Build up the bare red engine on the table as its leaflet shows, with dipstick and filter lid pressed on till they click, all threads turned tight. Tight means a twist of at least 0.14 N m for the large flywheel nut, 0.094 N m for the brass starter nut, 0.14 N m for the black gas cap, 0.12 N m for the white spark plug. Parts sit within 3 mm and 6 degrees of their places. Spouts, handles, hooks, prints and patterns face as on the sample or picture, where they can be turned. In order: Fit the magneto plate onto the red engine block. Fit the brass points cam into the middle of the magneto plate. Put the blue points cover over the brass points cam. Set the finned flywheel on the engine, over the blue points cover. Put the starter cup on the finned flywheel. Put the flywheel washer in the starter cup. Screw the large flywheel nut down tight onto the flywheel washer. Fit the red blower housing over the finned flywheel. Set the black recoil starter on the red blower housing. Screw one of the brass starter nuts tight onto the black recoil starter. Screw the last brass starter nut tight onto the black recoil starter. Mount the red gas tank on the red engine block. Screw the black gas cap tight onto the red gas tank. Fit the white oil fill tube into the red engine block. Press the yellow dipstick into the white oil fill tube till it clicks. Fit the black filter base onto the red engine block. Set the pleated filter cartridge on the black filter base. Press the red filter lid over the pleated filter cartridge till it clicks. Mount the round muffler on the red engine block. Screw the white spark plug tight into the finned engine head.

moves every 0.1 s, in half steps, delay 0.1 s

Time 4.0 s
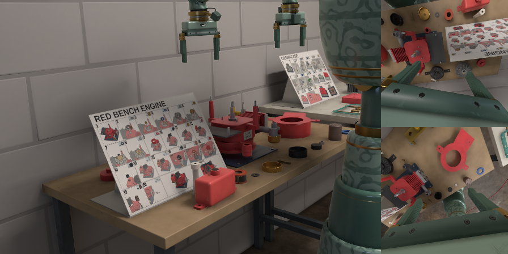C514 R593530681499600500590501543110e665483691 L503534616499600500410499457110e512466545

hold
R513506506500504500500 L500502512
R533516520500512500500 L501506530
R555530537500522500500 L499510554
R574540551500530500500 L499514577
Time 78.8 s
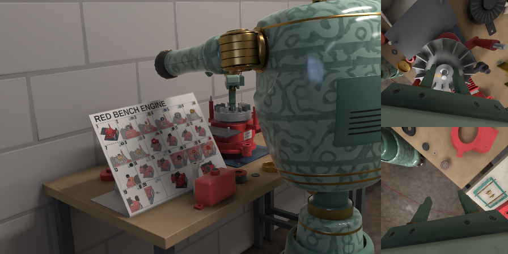C514 R654542676499600501481499598064e699514625 L531583644499600501502499600039e477535597

hold
hold
L500492497
L500474497
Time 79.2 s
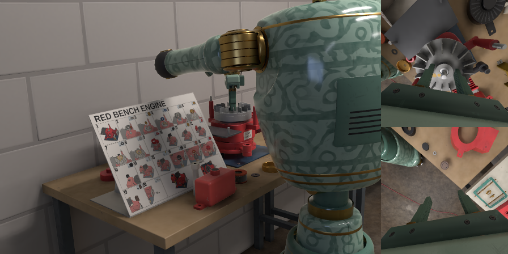C514 R654542676499600501481499598064e699514625 L531583644499600501502499600047e477534597

L499452498
L499432498
L502430499
L502446499
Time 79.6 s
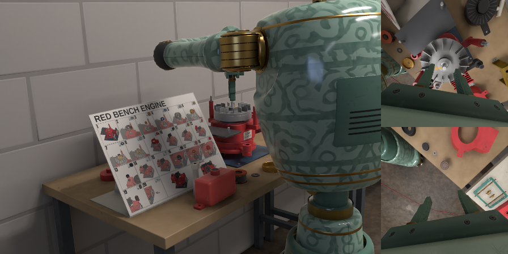C514 R654542676499600501481499598064e699514625 L531571644499600501502499600047e476527597

L502466499
L499484498
hold
hold
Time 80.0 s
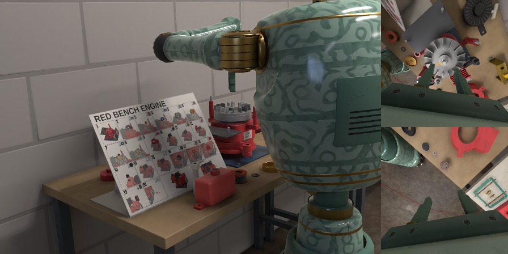C514 R654542676499600501481499598064e699514625 L531565644499600501502499600047e476521598

hold
B499499503
B497493512
B495485526
B492477540
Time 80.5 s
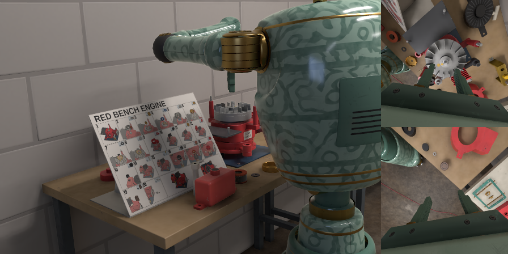C514 R653542678500600501479499598064e699514626 L530566642499600501500499600047e477521596

B490471551
B488465561
B487462568
B487459573
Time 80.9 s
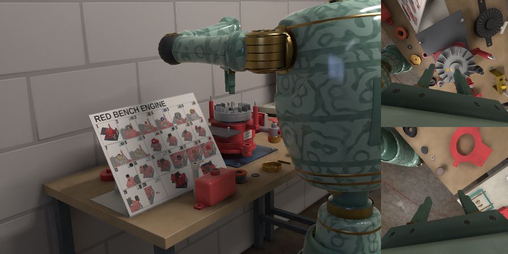C514 R643542686499600501463499593064e697514641 L528565631499600501483499599047e482521578

B487459573
B487459571
B488463566
B489467558
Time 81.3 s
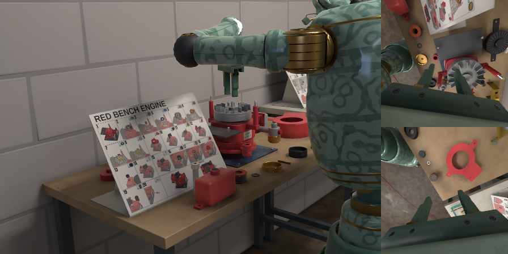C514 R628542694499600500444499583064e690514662 L528565615499600500462499593047e494521554

B490473547
L500500500 B493481535
B496489521
hold
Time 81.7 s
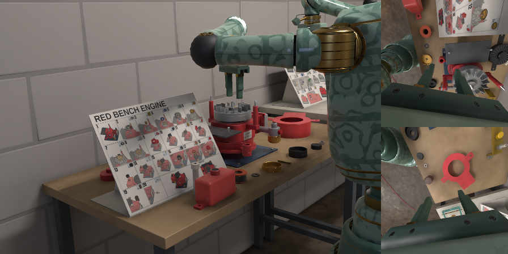C514 R618542697499600500434499575064e683514675 L529565606499600500450499587047e505521539

hold
hold
hold
L519518493500502500507
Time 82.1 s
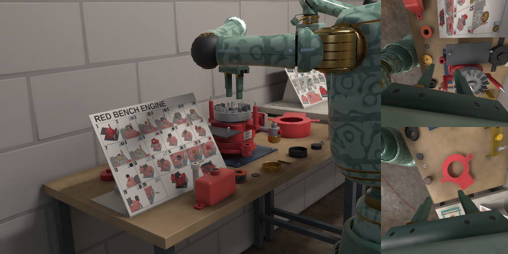C514 R618542697499600500433499574064e682514676 L529566606499600500450499587047e506521538

L538540486500504500519
L558562481500504500500
L571578477500506500513
L581586473500508500500
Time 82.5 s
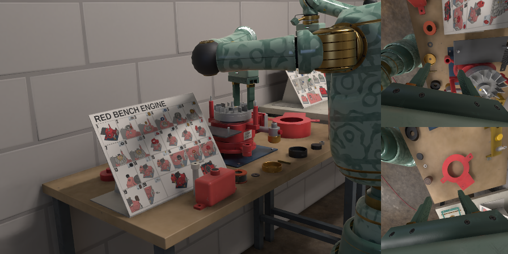C514 R618542697499600500433499574064e682514676 L538576603499600500452499588079e507526538

L583588473500506500504
L575592474500506498500e520574511
L563596478500508498500e523582507
L540600486502506500500e524582496
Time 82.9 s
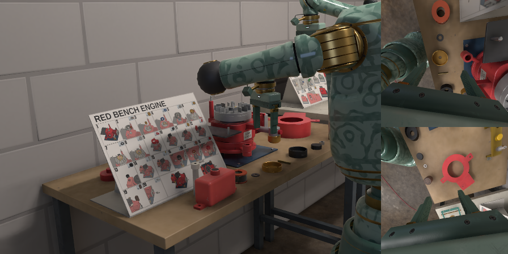C514 R618542697499600500433499574064e682514676 L555596598499600500457500590083e510540541

L517600493502506500500e524576486
L506582497500506500500e520560485
L500556498
L500528498
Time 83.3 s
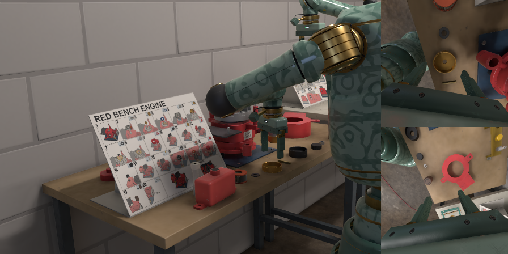C514 R618542697499600500433499574064e682514676 L559615596499600500461500592083e515556539

hold
hold
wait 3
L498498500
hold
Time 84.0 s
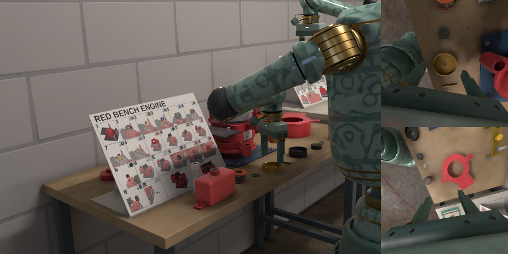C514 R618542697499600500433499574064e682514676 L559618596499600500461499592083e516558539

L500498500
hold
hold
L502520500
L502538500502500498500
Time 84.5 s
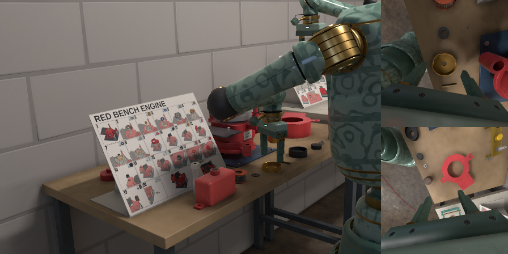C514 R618542697499600500433499574064e682514676 L558618596499600500461499592083e516558539

L500538498
L500526498
L500514498
L502504500500500500460
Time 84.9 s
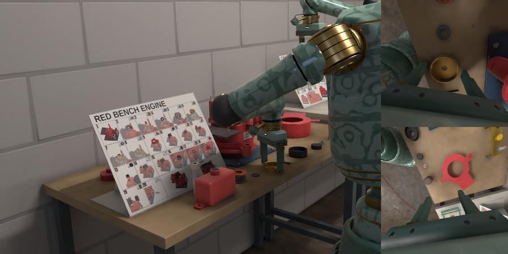C514 R618542697499600500433499574064e682514676 L558625596500600501461499592083e517562537

L500500500500500500460
L500498500500500500460
L500498500500500500490
L500496500500500500490
L500482500500500500490
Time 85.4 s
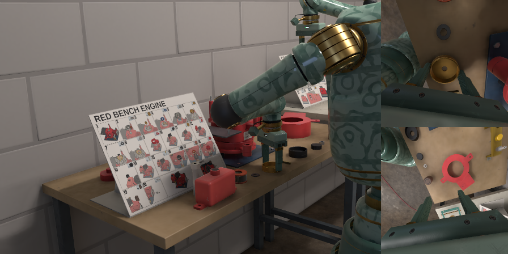C514 R618542697499600500433499574064e682514676 L558625596500600501461499592067e518563537

L500462500500498500500
L500432500500492500500
L500404500500486500500
L498384502500484500500
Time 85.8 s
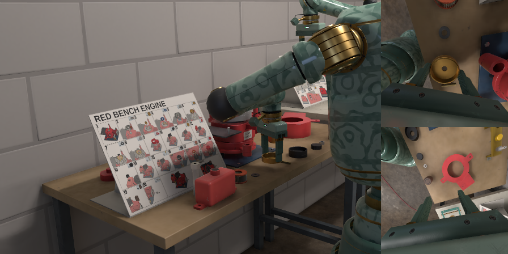C514 R618542697499600500433499574064e682514676 L558615596500600501457499590067e515558538

L497376507498482500500
L489374518498482500500e484406527
L480376531500482500500
L478382540500482500500
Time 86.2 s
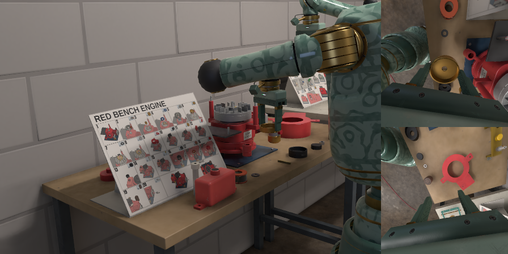C514 R618542697499600500433499574064e682514676 L557589599500600501446499584067e510539543

L474390544500482500500
L468414555500484500500
L462444569500484500500
L450470586500484500500e527490546
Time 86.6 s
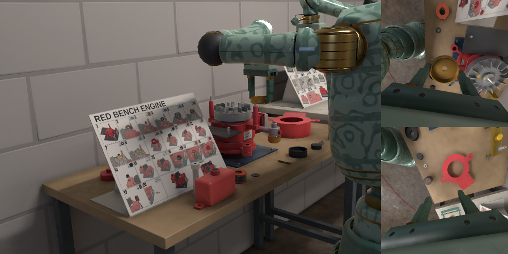C514 R618542697499600500433499574064e682514676 L550568610500600501436500576067e511521548

L441488602502484502500
L437500607502482502500
L439502602502482502500
L450508584502486502500
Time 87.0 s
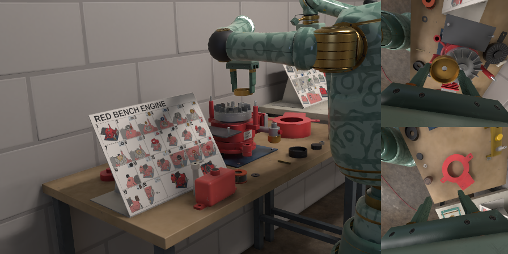C514 R618542697499600500433499574064e682514676 L538565632501600500426501567067e519519560

L463518562503488504500
L479530534503492504500
L490534512502494502500
L496522503
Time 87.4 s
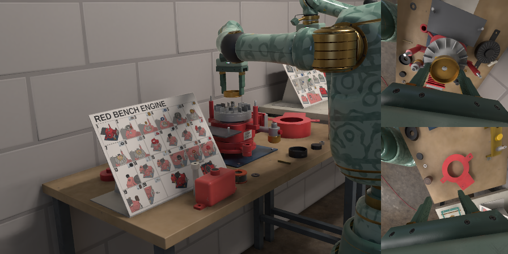C514 R618542698499600500433499574064e682514676 L531570643500600501421499562067e529522571

hold
hold
hold
L500500498
hold
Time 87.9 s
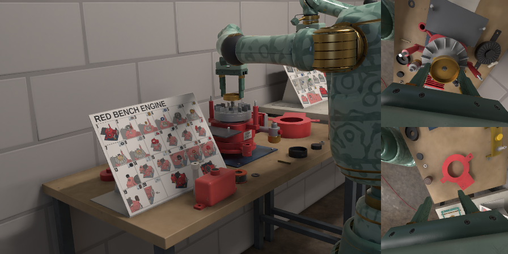C514 R618542697499600500433499574064e682514676 L531571644500600501421499561067e529524571

L502502500498500500500
L502506500
L502508500
L500510498
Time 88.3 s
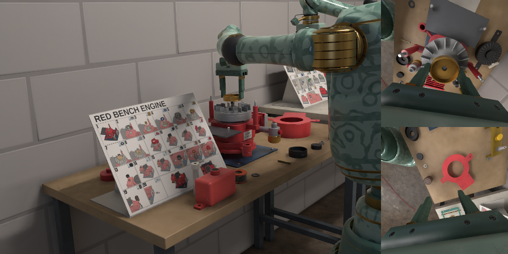C514 R618542697499600500433499574064e682514676 L531573644500600500421500561067e529524572

L500510498
L500510498
L502508500
L502508500
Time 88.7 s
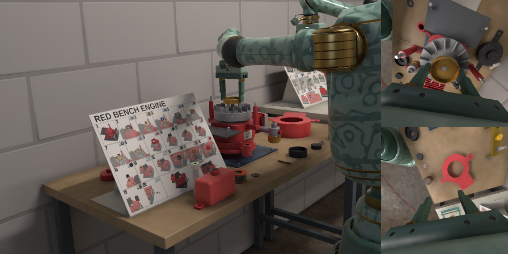C514 R618542697499600500433499574064e682514676 L531575644500600500421500561067e529526571

L500508498
L500510498
L502510500
L502510500
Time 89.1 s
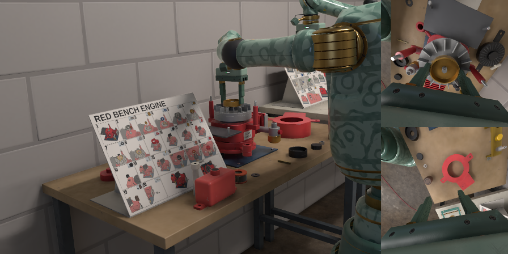C514 R618542697499600500433499574064e682514676 L531578644500600500421500561067e529527571

L500508498
L500498498
hold
hold
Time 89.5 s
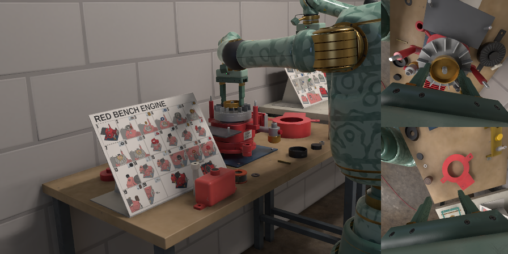C514 R618542697499600500433499574064e682514676 L531578644499600500421499561067e529528571

hold
hold
hold
L500498500500500500510
hold
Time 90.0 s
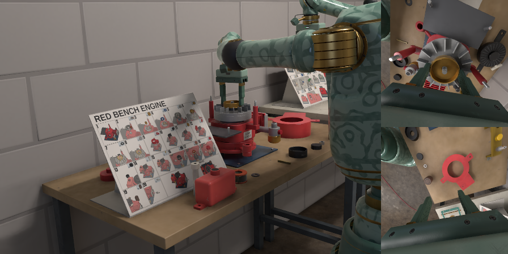C514 R618542697499600500433499574064e682514676 L531578644500600500421500561068e529528571

hold
hold
L502494498
L501474496
L502456490500502500497
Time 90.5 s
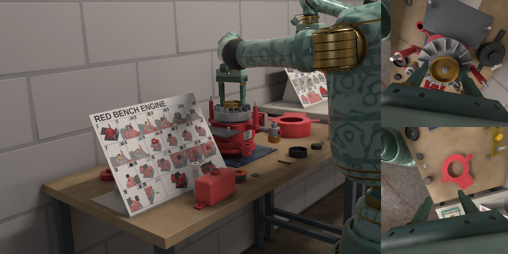C514 R618542697499600500433499574064e682514676 L531577644500600500421500561077e529527571

L507452469500504500500
L511462442500506500492
L517478410500510500500
L521494388500512500492
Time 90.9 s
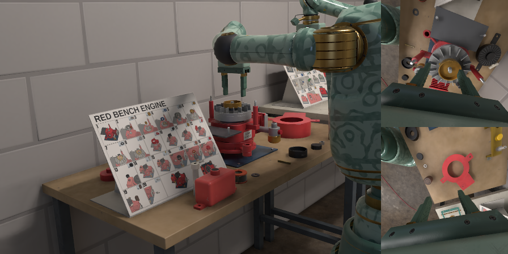C514 R618542697499600500433499574064e682514676 L533569635499600501423498564066e523523565

L522508381500512498500
L522526389498510498492
L520556404496510499500
L519582414498512498494
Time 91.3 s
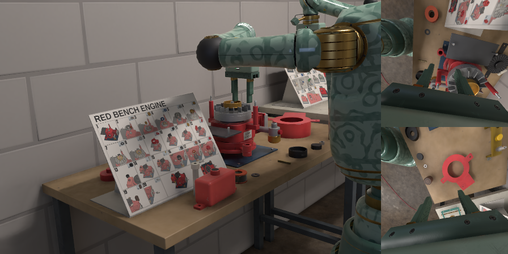C514 R618542697499600500433499574064e682514676 L537572611498600502428498570050e510523546

L517598423498512498500
L513606427498512500500
L512610435500512500500
L513610441500512500500e510584444
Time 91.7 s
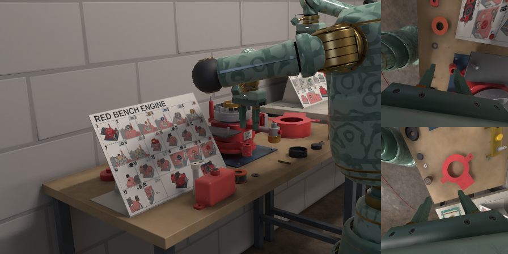C514 R618542697499600500433499574064e682514676 L540594595499600501435498576044e506537533

L512608448500512500500
L509598456500510500500
L506576473500508500500
L502550488500506500500
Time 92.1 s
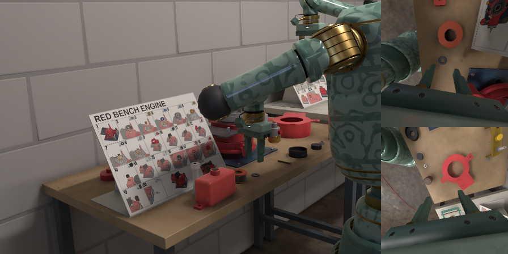C514 R618542697499600500433499574064e682514676 L542617585499600501442499581044e509553521

L501522496
hold
L500500500
hold
L502504500
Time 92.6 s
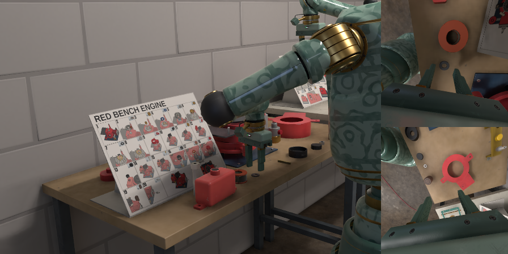C514 R618542697499600500433499574064e682514676 L542621584499600501443499582044e511557519

L502516500
L500528500
L500526500
L502520498
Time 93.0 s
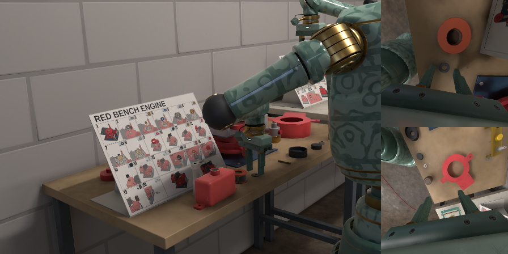C514 R618542697499600500433499574064e682514676 L542626584499600501443499582044e512559519

hold
L500502498500500500460
L500500500500500500460
L498500500500500500471
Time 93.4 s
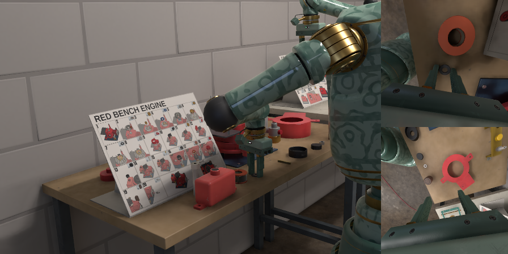C514 R618542697499600500433499574064e682514676 L543627584499600501443499582027e512560519

L500500500
L500494500
L500480500
L498460502500498500500
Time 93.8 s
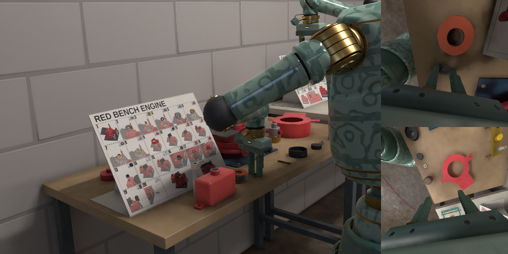C514 R618542697499600500433499574064e682514676 L542626584499600501443499582026e512560519

L498430512500492500500
L496408525500490500500
L493398546498490500500
L489398562498488500500
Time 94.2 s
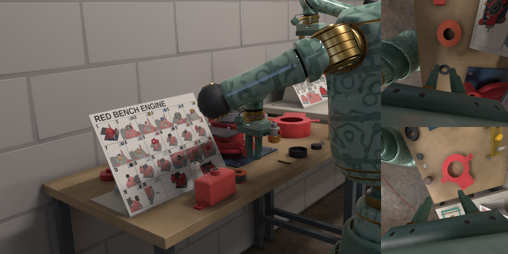C514 R618542697499600500433499574064e682514676 L542610588499600501439499579026e509553522

L487402573500488500500
L485406577500488500500
L484408581500488500500
L485410585502488500500
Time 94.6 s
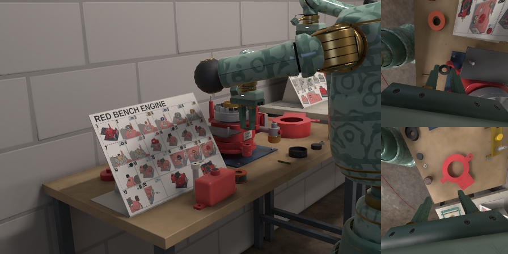C514 R618542697499600500433499574064e682514676 L539589604499600500432499573026e508538537

L483418590502488500500e527450571
L480432596500488500500e538460577
L480452606500488502500e551472585
L480470608502488502500
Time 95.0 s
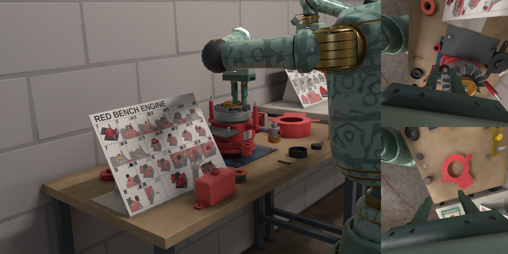C514 R618542697499600500433499574064e682514676 L535573624500600500425500567026e514526553

L482488594502490502500
L484500569502492502500
L490516540
L495524517502496502500
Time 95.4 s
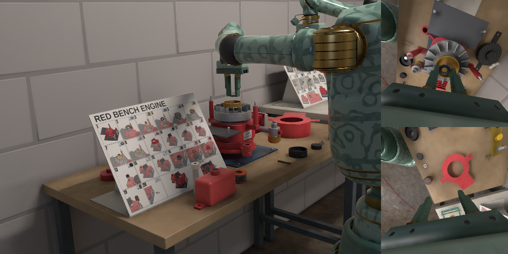C514 R618542697499600500433499574064e682514676 L531570642500600500421500561026e527523570

hold
L500506498
L500502498
hold
